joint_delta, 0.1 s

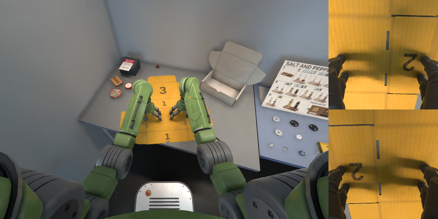R joints -11 -3 56 48 136 126 52, 527 -113 15, 0 0 -100, -8 100 0, 126, tips 18 -74 146, 18 74 147, -18 74 147, -18 -74 146. L joints -13 -6 57 52 45 -128 -27, 510 96 15, 0 0 -100, -8 100 0, 126, tips 18 74 147, 18 -74 146, -18 -74 146, -18 74 146. Torso joints 698. Base. Head 0 57. Camera 101 0 732, 54 0 -84, 0 -100 0

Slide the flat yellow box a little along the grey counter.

R501504493497504495503500t500501500i500500500m500500500r500501500 L500504493497496506496500t500500500i500500500m500500500r500500500 B500500500
